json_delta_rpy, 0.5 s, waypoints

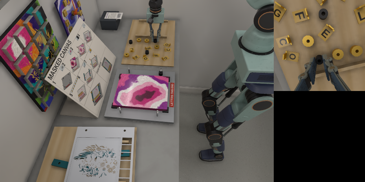R 489 -253 38, 0 0 -100, 100 -3 0, 20. Base. Camera 446 759 799, 11 -61 -78, -99 -11 -6

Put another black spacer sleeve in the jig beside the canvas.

{"arm": {"position": {"x": 5.5, "y": 23.7, "z": 57.9}, "grip": 0.09}, "base": {"forward": -0.1, "left": 0.0, "turn_left": 0.0}}
